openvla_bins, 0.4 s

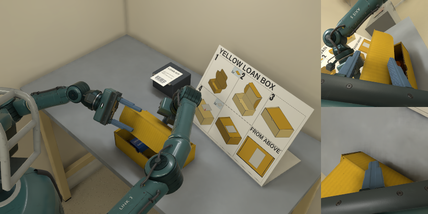R 17 53 1339, -35 40 85, 90 40 18, 0. L -86 39 1194, 89 42 -19, -39 90 19, 60. Base. Camera 1006, 0 -74 -67

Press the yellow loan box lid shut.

128 128 128 128 128 128 0 135 130 136 117 90 153 110 128 128 128
